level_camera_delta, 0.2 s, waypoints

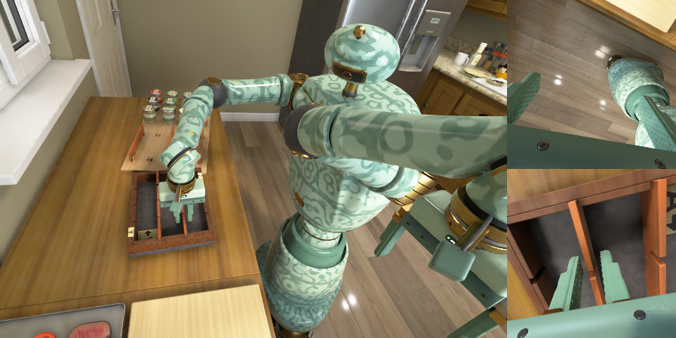R -121 603 501, 0 100 1, -96 0 -28, 22. L 254 311 175, 0 100 0, -40 0 91, 110. Base. Camera 649, 8 63 77, 99 -13 0

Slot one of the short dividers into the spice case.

R500484501 L500500500 B500500500
